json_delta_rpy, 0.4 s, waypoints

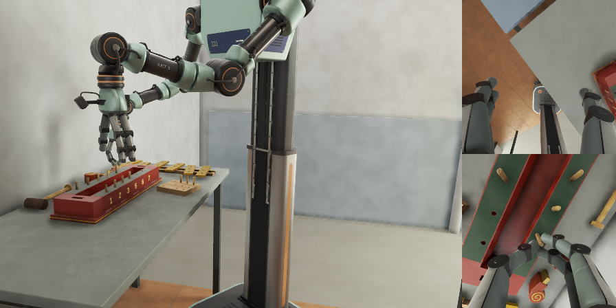R 351 -456 880, 16 1 -99, 93 -35 14, 0, tips 0 -8 145, 12 11 147, -12 3 144. L 601 154 1055, 0 0 -100, 0 -100 0, 126, tips 0 75 145, 12 -74 147, -12 -74 147. Base. Camera 923 969 1222, -63 -75 -20, -77 64 2

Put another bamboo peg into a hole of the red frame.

{"right": {"position": {"x": -1.1, "y": -0.3, "z": 3.0}, "grip": 0.10, "thumb": {"thumb_x": 0.0, "thumb_y": -7.8, "thumb_z": 0.0}, "index": {"index_x": 0.0, "index_y": 4.9, "index_z": -1.1}, "middle": {"middle_x": 0.0, "middle_y": 10.5, "middle_z": 1.9}}, "left": {"position": {"x": -0.3, "y": 0.0, "z": 0.0}, "rotation": {"roll": 0.0, "pitch": 0.1, "yaw": 0.0}}, "base": {"forward": 0.2, "left": 0.0, "turn_left": 0.0}}
